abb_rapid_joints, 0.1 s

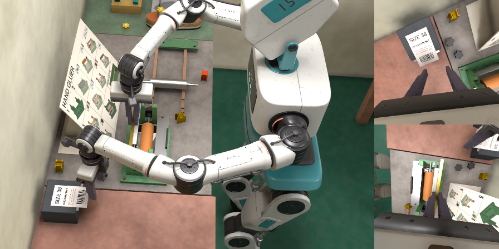R joints 109 -1 -109 62 -63 83 -30, 516 26 192, -1 0 -100, 100 -3 -1, 9. L joints 90 24 -91 50 -90 89 10, 619 241 115, 0 0 -100, -26 -96 0, 61. Torso joints 358. Base. Camera 407 1136 1616, -4 -61 -79, -100 -1 5
T_ROB_R: MoveAbsJ [109.4,-0.9,-109.2,62.3,-63.5,83.2,-29.9], vmax, fine, tool0;
T_ROB_R: g_MoveTo 9.3;
T_ROB_L: MoveAbsJ [89.6,24.4,-91.2,50.0,-89.5,89.0,10.2], vmax, fine, tool0;
T_ROB_L: g_MoveTo 61.2;
Set_torso [357.9];
Set_base [0.0,0.0,0.0];

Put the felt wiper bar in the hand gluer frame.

T_ROB_R: MoveAbsJ [109.0,-0.6,-109.3,62.9,-64.0,82.4,-29.8], vmax, fine, tool0;
T_ROB_R: g_MoveTo 0.2;
T_ROB_L: MoveAbsJ [89.6,24.4,-91.2,50.1,-89.5,89.0,10.3], vmax, fine, tool0;
